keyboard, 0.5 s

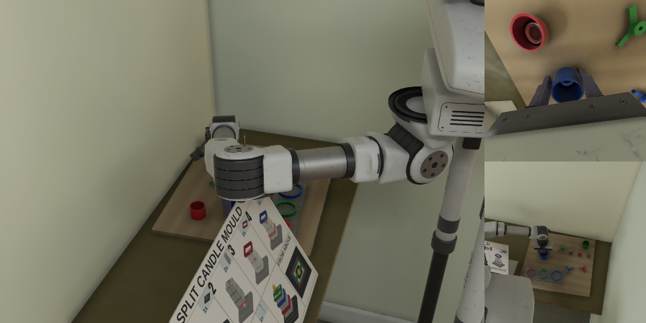R -69 949 1192, 0 100 -1, 17 1 99, 53. Base. Camera 988, -2 57 82, 100 4 0

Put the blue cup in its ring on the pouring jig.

> d12 r19 w5 x4
